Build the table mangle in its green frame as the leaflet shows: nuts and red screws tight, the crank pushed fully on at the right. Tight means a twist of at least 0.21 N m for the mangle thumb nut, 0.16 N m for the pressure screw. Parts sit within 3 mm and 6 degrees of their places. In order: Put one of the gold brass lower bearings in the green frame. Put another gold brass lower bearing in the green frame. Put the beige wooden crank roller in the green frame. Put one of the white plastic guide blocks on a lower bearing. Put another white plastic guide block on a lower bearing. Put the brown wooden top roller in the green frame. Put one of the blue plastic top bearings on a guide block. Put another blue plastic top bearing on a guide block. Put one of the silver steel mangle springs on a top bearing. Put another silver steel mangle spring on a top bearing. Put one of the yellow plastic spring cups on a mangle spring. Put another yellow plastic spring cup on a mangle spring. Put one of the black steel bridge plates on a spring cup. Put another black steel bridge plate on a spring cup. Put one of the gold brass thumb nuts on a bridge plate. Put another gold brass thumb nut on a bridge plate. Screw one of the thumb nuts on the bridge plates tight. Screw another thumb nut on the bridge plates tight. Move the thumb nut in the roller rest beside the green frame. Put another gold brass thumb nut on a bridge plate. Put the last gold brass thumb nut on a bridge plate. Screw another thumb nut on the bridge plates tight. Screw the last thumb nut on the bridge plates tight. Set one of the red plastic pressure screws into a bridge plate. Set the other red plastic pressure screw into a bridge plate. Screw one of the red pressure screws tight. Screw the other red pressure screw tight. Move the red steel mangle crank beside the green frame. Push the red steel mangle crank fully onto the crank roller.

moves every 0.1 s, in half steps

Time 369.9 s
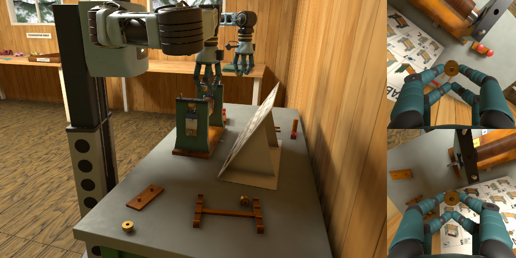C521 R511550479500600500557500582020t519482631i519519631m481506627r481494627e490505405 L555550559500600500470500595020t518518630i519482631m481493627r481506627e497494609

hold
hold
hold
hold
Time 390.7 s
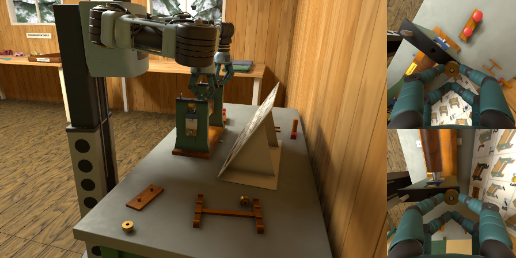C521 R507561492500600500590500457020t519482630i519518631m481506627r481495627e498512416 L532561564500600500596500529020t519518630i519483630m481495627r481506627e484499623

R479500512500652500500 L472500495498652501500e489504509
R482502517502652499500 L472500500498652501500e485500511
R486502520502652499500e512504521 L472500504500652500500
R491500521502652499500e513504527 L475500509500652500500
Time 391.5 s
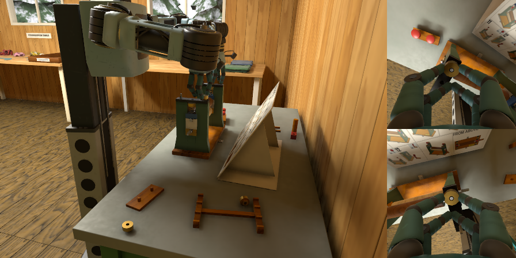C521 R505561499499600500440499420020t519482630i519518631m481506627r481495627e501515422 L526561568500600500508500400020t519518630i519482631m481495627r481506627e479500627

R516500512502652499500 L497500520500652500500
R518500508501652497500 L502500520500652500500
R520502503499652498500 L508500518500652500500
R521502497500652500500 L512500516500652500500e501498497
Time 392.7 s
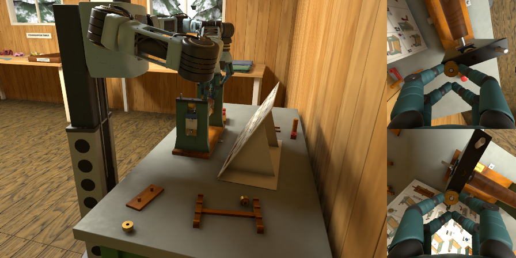C521 R513561497500600500483500599020t519482630i519518631m481506627r481495627e499521423 L533561572500600500422500563020t519517630i519481631m481495627r481506627e480500626

R498500497500504500500
L497500499t500486495i501525489
Ri501476489
R497500499500498500500t500508497i501487495m500494497r500506497 L497500499502498499500t500493498i500513495m500506497r500494497
R497500499500496500500t500499500i500499500m500501500r500501500 L497500499502496499500t500499500i500499500m500499500r500499500
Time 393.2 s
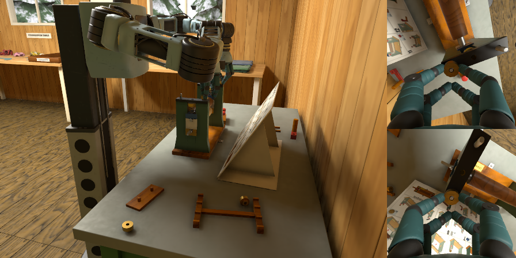C521 R513561497500600500485500599020t519482630i519519631m481506627r481494627e499521423 L533561572500600500424500565020t519518630i519481631m481495627r481506627e480500626

R495500503500470500500t500498500i500502500m500502500r500498500 L494500501500470500500t500502500i500498500m500498500r500502500
R493502508500426500500t500496500i500504500m500504500r500496500 L487500505500426500500t500504500i500496500m500496500r500504500
R489502513500388500500t500494500i500506499m500510501r500489501 L481500506500388500500t500507500i500494500m500489502r500511502
R486502515500366500500t500493501i500506500m500513503r500487503 L477500504500366500500t500507500i500494500m500486503r500513503
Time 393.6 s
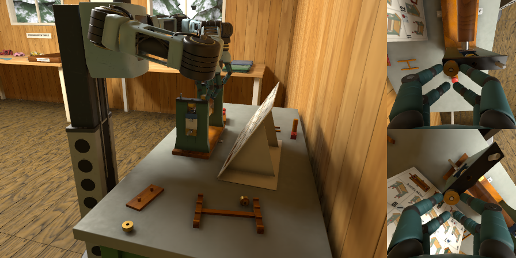C521 R513561499500600500453500588029t519478630i519523631m481510627r481490627e500520424 L532561573500600500407500535028t519522631i519477631m481491628r481510627e478500627

R480500514500360500500t500497500i500504500m500513503r500487503 L474502499500360500500t500503500i500497500m500487503r500512503e488498507
R479500512500358500500i500500501r500491503 L474502494500358500500i500500499m500491502r500509502
R478502506500358500500t500502500m500506501r500494501 L476500490500358500500t500498500i500501500m500494501
R476502502500358500500m500503501r500496501 L479500487500358500500i500501500
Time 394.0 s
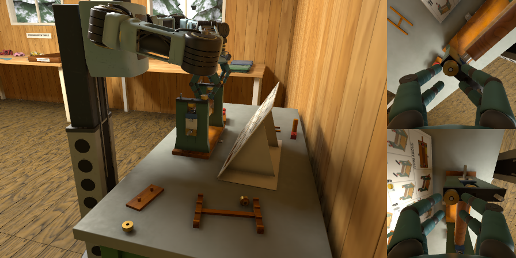C521 R510561501500600500403500526034t519475631i519525631m481522630r481478631e501518425 L528561572500600500410500455034t519525631i519475631m481478631r481522630e476500628

R475502496500360500500i500499500m500502501 L481500483501358502500
R475500493500360500500 L484500479501356502500r500502500
R477500488500358500500 L489500476500356500500e510498494
R480502484500358500500 L492500474500358500500e516492488
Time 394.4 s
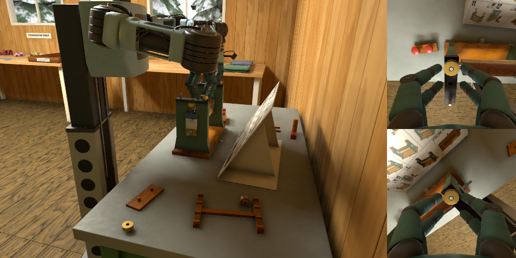C521 R506561500500600500422500437032t519476631i519525631m481524631r481476631e501516424 L526561569500600500484500401033t519524631i519475631m481476631r481524631e477501628

R484502479500358500500 L500502475500358500500
R487502477500358500500 L502502476500358500500
R492500477500358500500 L508502477502358499500
R495502475500358500500 L512500480502358499500
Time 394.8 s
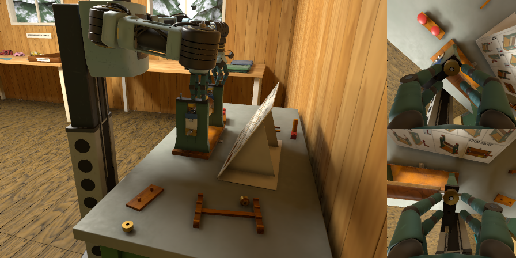C521 R504561497500600500494500400032t519476631i519524631m481524631r481476631e500514421 L527561565500600500562500421033t519524631i519475631m481476631r481525631e480500626

R500502475500358500500 L515500482500358500500e520498486
R505502476500358500500 L518500487500358500500e516492488
R511500478500358500500 L518500492500358500500
R514500480500360500500 L519500496500358500500
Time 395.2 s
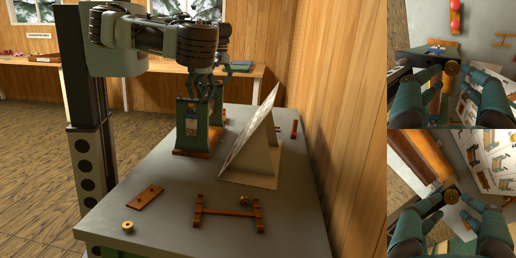C521 R505561493500600500570500428032t519476631i519524631m481524631r481476631e498513417 L530561564500600500600500493033t519524631i519475631m481476631r481525631e483499624

R517500486500360500500 L519500501500358500500
R517502490500358500500 L519500505500356500500
R519502494500358500500 L517502509502358499500
R520502498500358500500 L514502513502358499500e500494500
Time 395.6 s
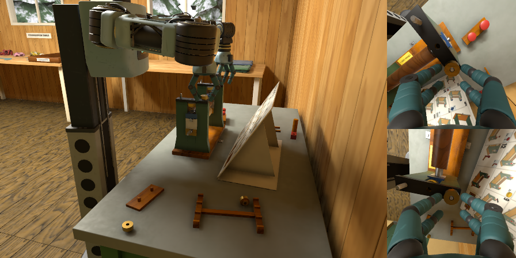C521 R509561492500600500600500503032t519476631i519524631m481524631r481476631e498511415 L534561565500600500572500569033t519524631i519475631m481476631r481525631e484500623

R520502503500358500500 L509502516500358500500
R518502508499358498500 L506500519500358500500
R516502512499358498500 L503500521500358500500
R512500514500358500500 L498500522501358502500
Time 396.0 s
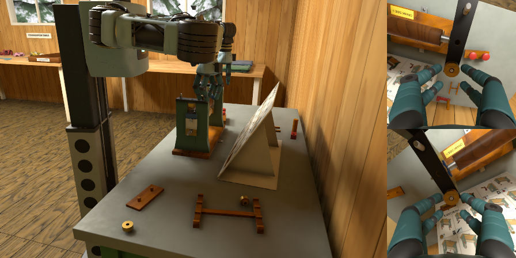C521 R512561493500600500573500569032t519476631i519524631m481524631r481476631e499510417 L535561568500600500507500600033t519524631i519475631m481476631r481525631e483499624

R508500514500382500500 L495500516500382500500
R502500508500426500500 L494500510500426500500
hold
hold
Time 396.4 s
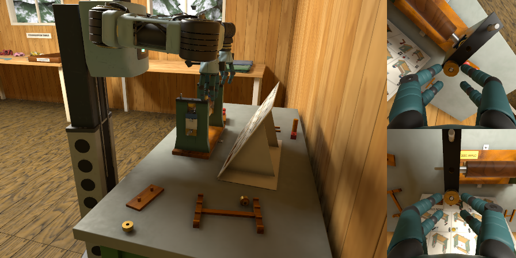C521 R513561495500600499528501596032t519476631i519524631m481524631r481476631e500510419 L535561570500600500456500590033t519524631i519475631m481476631r481525631e481500625

hold
hold
R498502497502504499500t500506500i500494500m500495500r500506500 L498500497500504500500t500495500i500506500m500505500r500495500
R498502497502506499500t500510500i500490500r500510500 L498500497500506500500t500498500i500502500m500502500r500499500
R498502497500508500500t500505500i500495500m500495500r500507500 L498500497500508500500t500494498i500510497m500510497r500491498
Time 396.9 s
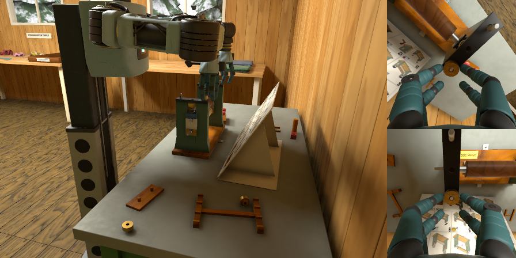C521 R513561495500600500529500596028t519478631i519522631m481523631r481478631e500510419 L535561570500600500457500590029t519522631i519477631m481478631r481523631e481500625

R498502497500508500500t500499500i500500499m500495500r500505500 L498502497500508500500t500496500i500505500m500505500r500496500
R498502497500510500500t500499499i500500499m500495500r500503500 L498502497500508500500t500499501i500500501
R495502496500516500500t500502499i500497499m500499500r500501500 L497500495500516500500t500502501i500499500m500502501r500498501
R492502491500556500500t500509498i500487497m500491497r500509497 L499500489500556500500i500499500m500503501r500497501e509494492
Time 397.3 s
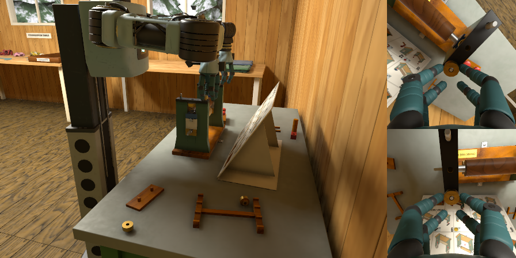C521 R513561495500600500535500594026t519479631i519522631m481517631r481485631e500510419 L535561570500600500462500593026t519521631i519478632m481483631r481519630e482500625

R488502484500600500500t500515495i500479492m500484492r500517492 L501502481500600500500
R483502482500634500500t500518493i500474489m500478489r500522489 L498502476500634500500t500499500i500501500m500500501
R479502482500646500500r500516491 L494500473499648498500t500492498i500511497m500508497r500492497
R477500488500650500500i500474489m500488494r500512494 L488500475499652498500t500495500i500505500m500501500r500498500
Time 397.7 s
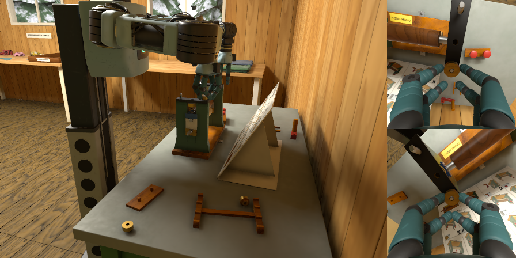C521 R511561493500600500585500553020t519483630i519519631m481507627r481495627e498511417 L535561567499600500527500596025t519521631i519479631m481486631r481515631e484499623

R474500491500652500500e498502497 L483500478499652498500t500499500i500501500e508498493
R475500496500652500500e501500502 L480500481500652500500t500494498i500509497m500507497r500493498e503496498
R474500503500652500500 L478500485500652500500t500487495i500518493m500517493r500484493e500500500
R476502507502652499500 L475502489500652500500t499483493i500524489m500522488r500479489e494504506
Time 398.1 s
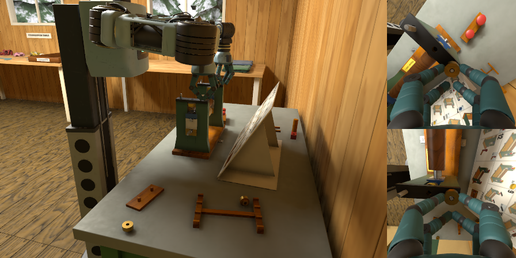C521 R508561492500600500598500478020t519482630i519519631m481507627r481496627e498511416 L533561564500600500587500549023t519520631i519481631m481490630r481511630e484499623

R479502512502652499500 L474500494499652498500i500523490m500516491r500484491e491502505
R483500514502652499500 L474500499499652498500t499483494i500523490m500515492r500485492e485502511
R487500517500652500500 L473500501500652500500e485504511
R490500519500652500500 L474500508500652500500t500484494e480500514
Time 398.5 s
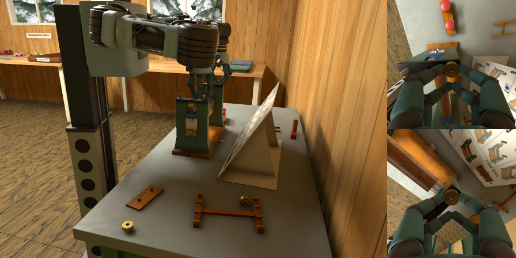C521 R505561495500600500544500410020t519482630i519519631m481507627r481496627e499513418 L529561565500600500593500463021t519519630i519482631m481495628r481506628e482500625

R496500521500652500500 L476500511500652500500
R502500520502652499500 L481500515500652500500
R505500518502652499500 L485500518500652500500
R511500515502652499500 L490500519500652500500
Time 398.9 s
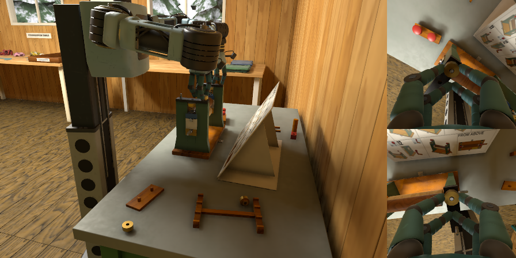C521 R505561499500600500449499414020t519482630i519519631m481507627r481496627e501515422 L526561568500600500519500402021t519519630i519482631m481496628r481506628e479500627

R514500513502652499500 L495500519500652500500
R518502508500652500500 L502500520500652500500e488500507
R518502504500652500500 L505500518501652502500e497500502
R520500498499652498500 L511500515501652502500e502498499
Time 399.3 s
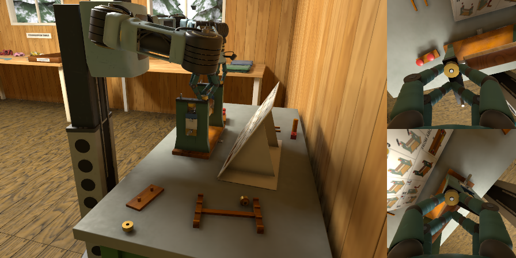C521 R508561501499600500401499486020t519482630i519519631m481507627r481496627e501517425 L527561571500600500435500424021t519518630i519481631m481496628r481506628e476500628

R519500494499652498500 L514500513500652500500e502498499
R518500487499652498500 L516500507500652500500i501524489
R516502484500652500500 L518500504500652500500
R512500480500652500500 L520500498500652500500
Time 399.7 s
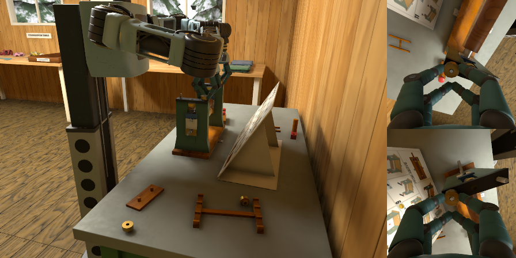C521 R512561500500600500427500568020t519482630i519519631m481507627r481496627e501519425 L531561572500600500400500502020t519518630i519481631m481496628r481506628e478500627

R509500479500644500500 L518500495500644500500
R505500484500602500500 L512500493500604500500
R501500490500554500500 L505500497
hold
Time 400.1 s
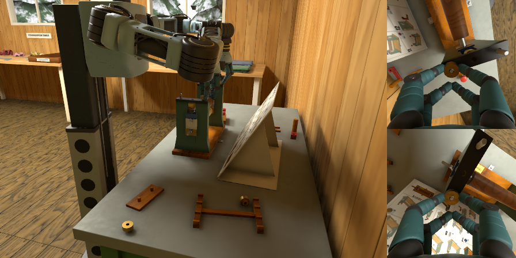C521 R513561497499600500482500598020t519482630i519519631m481507627r481496627e499521423 L533561572500600500421500561020t519518630i519481631m481496628r481506628e480501626

R499500498499504498500
hold
hold
hold
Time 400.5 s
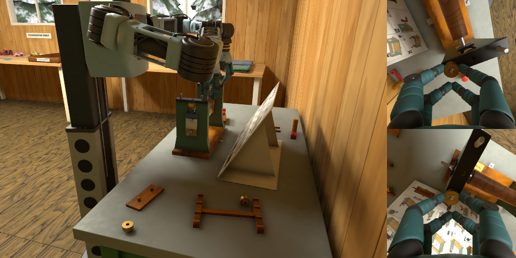C521 R513561497500600500486500599020t519482630i519519631m481507627r481496627e499521423 L533562571500600500424500565020t519518630i519481631m481496628r481506628e480501626

R497500499500496500500t500508497i500487495m500494497r500506497 L498500501500498500500t500492497i501513495m500508496r500492496
R497500499500488500500t499500500i500499500m500501500r500501500 L497500502500488500500t500499500i500499500m500500499r500501500
R494500506500450500500t500498500i500502500m500502500r500498500 L491500505500450500500t500502500i500498500m500498500r500502500
R492502511500408500500t500496500i500504500m500504500r500496500 L485500506500408500500t500504500i500496500m500496500r500504500e490496506
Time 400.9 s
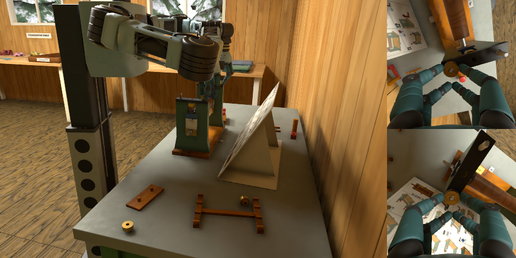C521 R513561498500600500471500596025t519480631i519521632m481509627r481494627e500521423 L533561572500600500415500552025t519520631i519478631m481494628r481508628e479501626

R488502516500374500500t500494500i500506500m500509502r500488502 L481500506501376502500t500507500i500495500m500487502r500511501e490498506
R484502516500362500500t500493500i500505499m500511503r500485503 L476500502501366502500i500494500m500485502r500513502e488496507
R479502512500360500500t500497500i500502499m500511503r500486503 L476500498502362499500t499502500i500498500m500486502r500512502e490500506
R477500508500358500500m500509502r500490502 L475500493502362499500m500491502r500508502e491500505
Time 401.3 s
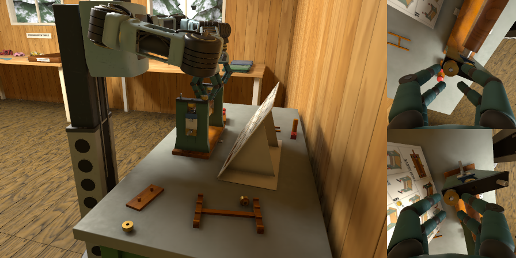C521 R511561501500600500411500546035t519474631i519526631m481519630r481481630e501519425 L529561573500600500403500478035t519525631i519474631m481480630r481520630e477500628

R477500504500358500500i500499500 L478500489500362500500i500502500m500495501r500505501e493498504
R475500500500358500500t500501500m500504501r500496501 L480500486500362500500m500497501
R475502496500360500500 L483502482500362500500
R476502490500360500500 L485502478500362500500
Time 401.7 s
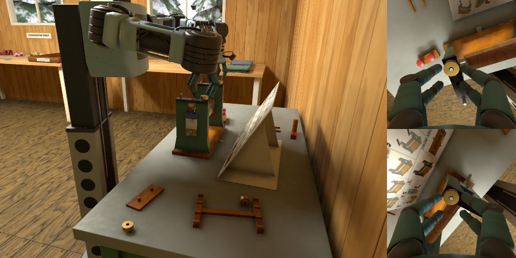C521 R507561501500600500406500465034t519475631i519525631m481524631r481476631e501517425 L526561571500600500449500414033t518524631i519475631m481476631r481524631e476500628

R478502485500358500500 L489500476500362500500
R482502480500358500500 L493500476500362500500
R485500478500358500500 L498500476500362500500
R490500478500360500500 L503502477500362500500e520494486
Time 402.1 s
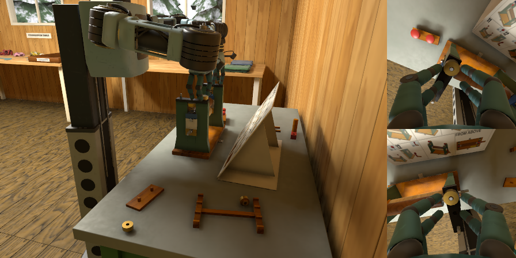C521 R505561499500600500453500412033t519475631i519525631m481524631r481476631e500515422 L526561567500600500517500401032t518524631i519476631m481476631r481524631e478501627

R493500476500360500500 L508500477500362500500
R498502476500360500500 L512500480500362500500
R502502476500358500500 L513500483500362500500
R506502478500358500500 L516502488501362502500
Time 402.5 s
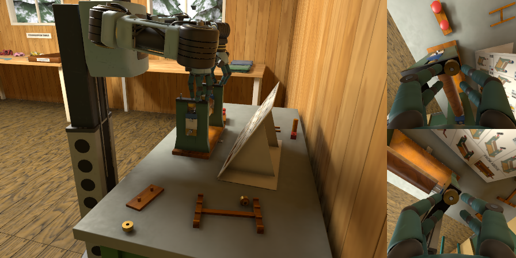C521 R505561494500600500543500410033t519475631i519525631m481524631r481476631e499513418 L528561564500600500588500453032t518524631i519476631m481476631r481524631e482500625

R512502480500358500500 L518502492500362500500e515498489
R515502482500358500500 L520500495500362500500e513496490
R517500486500358500500 L519500501502362499500e509492492
R517500490500358500500 L518500504503362501500
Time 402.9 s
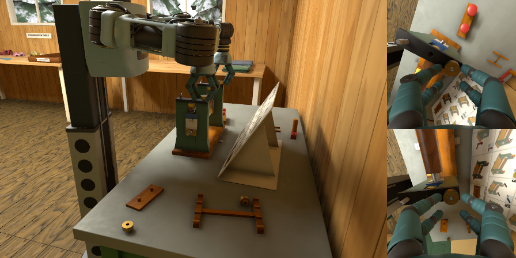C521 R507561492500600500596500471033t519475631i519525631m481524631r481476631e498512416 L532562564500600500595500532032t518524631i519476631m481476631r481524631e484499623

R519500496500360500500 L517500509502364499500
R519502501500366500500 L513500511500370500500
R514502501500404500500 L508502509500408500500
L502500503500450500500
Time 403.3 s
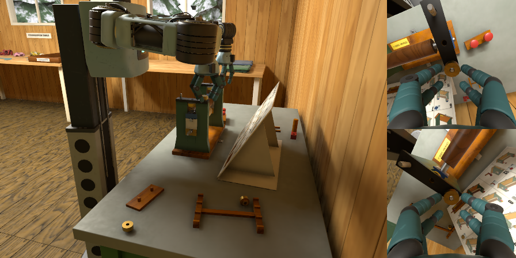C521 R510561492499600500594501535033t519475631i519525631m481524631r481476631e498511416 L534561566500600500557500582032t518524631i519476631m481476631r481524631e484499623

L500500500
hold
hold
hold
R496502497500502500500t500511500i500489500m500490500r500510500 L496502497500504500500t500490500i500510500m500505500r500490500
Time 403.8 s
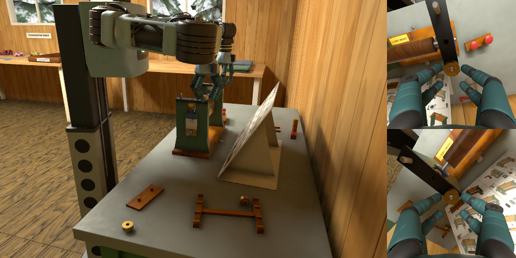C521 R511561492500600500591501542033t519475631i519525631m481524631r481476631e498511416 L534561566500600500551500586032t518524631i519476631m481476631r481524631e484499623

R496502497500506500500t500507498i500489497m500489497r500511497 L496502497500506500500
R496502497500508500500t500503500i500496500m500496500r500504500 L495500496500508500500t500494500i500505500m500505500r500496500
R496502497502508499500t500498500i500501500m500496500r500504500 L495500496500508500500t500502500i500500499m500505500r500496500
R496500497502508499500t500510497i500486495m500489496r500511496 L495502496500508500500i500500499m500505500
